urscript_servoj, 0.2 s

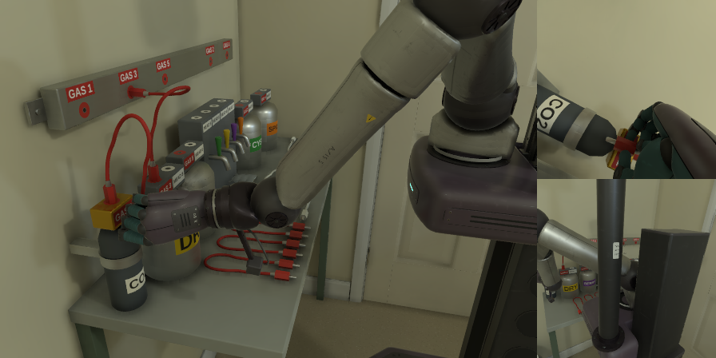R joints -71 61 -37 109 -144 50 115, 590 270 179, 88 -42 -20, 43 90 2, 3, tips 18 33 105, 18 59 107, 7 44 71, -10 40 62, -21 39 57. Torso joints 697. Base. Camera 239 761 508, 23 -88 -41, -97 -26 0
servoj([-1.2367, 1.0725, -0.6498, 1.8962, -2.5122, 0.8721, 2.0155])
rq_move(246)
set_thumb([0.018, 0.033, 0.105])
set_index([0.018, 0.059, 0.107])
set_middle([0.007, 0.044, 0.071])
set_ring([-0.010, 0.040, 0.062])
set_little([-0.021, 0.039, 0.057])
set_torso([0.697])
set_base([0.000, 0.000, 0.0000])

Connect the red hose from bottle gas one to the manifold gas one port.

servoj([-1.2790, 1.0243, -0.6725, 1.9284, -2.4990, 0.8481, 1.9939])
rq_move(255)
set_thumb([0.019, 0.043, 0.101])
set_index([0.020, 0.048, 0.102])
set_middle([0.007, 0.044, 0.069])
set_ring([-0.010, 0.040, 0.060])
set_little([-0.020, 0.040, 0.055])
